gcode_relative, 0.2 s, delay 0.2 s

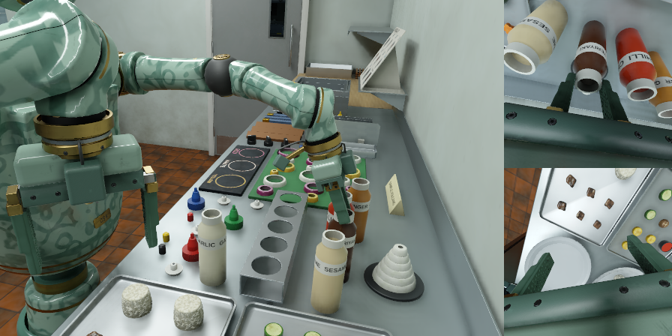R 404 -330 1138, 0 0 -100, 76 65 0, 110. L 675 25 1034, 37 -1 -93, 0 100 -1, 37. Base. Camera 655 -624 1387, -22 89 -39, 97 25 2

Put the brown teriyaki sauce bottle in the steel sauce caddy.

T2 G91 G1 X0.3 Y0.0 Z35.5 A0.0 B0.0 C0.0 S32.0
